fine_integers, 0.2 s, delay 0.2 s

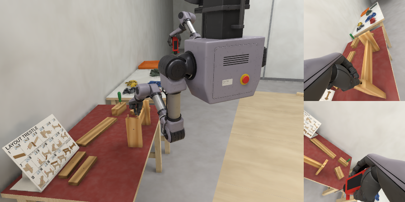R 718 -116 633, 14 -5 -99, 68 74 6, 32, tips -6 20 121, 22 63 123, 5 71 125, -14 78 121, -32 65 110. L 467 279 254, 5 7 -100, -99 -11 -6, 0, tips 16 -41 124, 21 -54 125, 5 -54 126, -12 -42 58, -27 -39 53. Base. Camera -775 603 801, 89 -30 -34, -34 -94 -6
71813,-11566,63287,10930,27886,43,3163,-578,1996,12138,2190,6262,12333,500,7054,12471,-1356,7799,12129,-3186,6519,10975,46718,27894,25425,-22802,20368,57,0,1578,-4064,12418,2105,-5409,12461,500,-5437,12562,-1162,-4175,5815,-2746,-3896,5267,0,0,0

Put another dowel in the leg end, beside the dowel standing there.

71833,-11573,63408,10921,27866,32,1673,1190,6634,10516,1994,4008,11258,500,5366,11862,-1055,6998,12055,-2896,6569,10898,46750,27843,24671,-22797,20364,47,0,1585,-4687,12204,2103,-5188,12380,500,-5011,12354,-1175,-4172,5823,-2767,-3889,5275,2,-2,0
